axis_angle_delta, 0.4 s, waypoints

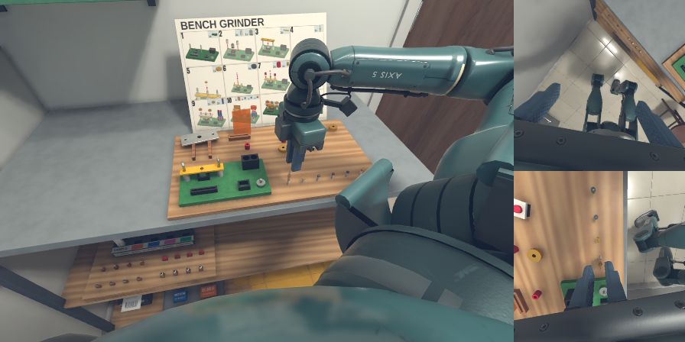R 323 -354 87, 0 0 -100, -92 38 0, 17. L 376 179 340, 0 0 -100, 0 -100 0, 110. Base. Head -40 46. Camera 91 -52 441, 53 -45 -72, -65 -76 0

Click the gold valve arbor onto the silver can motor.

right position: 0.0 0.0 -3.7; rotation: -0.67 0.63 -0.40 0.2
left position: 0.0 0.0 0.0
base: 0.0 0.0 0.0
